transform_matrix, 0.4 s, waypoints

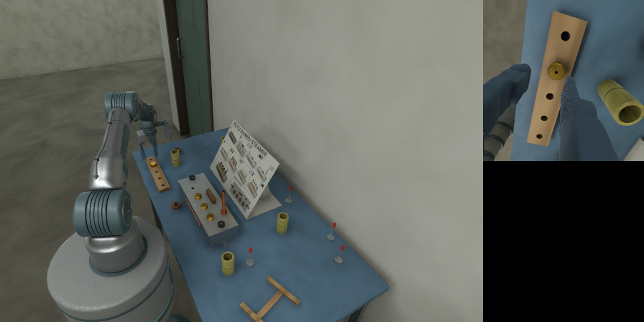R 297 668 90, 0 0 -100, 100 -4 0, 44. Base. Camera 87 -681 1009, 39 70 -60, 88 -47 1
matrix: 0.037 0.999 0.003 0.297 0.999 -0.037 0.003 0.668 0.003 0.003 -1.000 0.090; gripper: 0.044
base: 0.000 0.000 0.000

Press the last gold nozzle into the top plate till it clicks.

matrix: 0.037 0.999 0.003 0.304 0.999 -0.037 0.002 0.669 0.002 0.003 -1.000 0.038
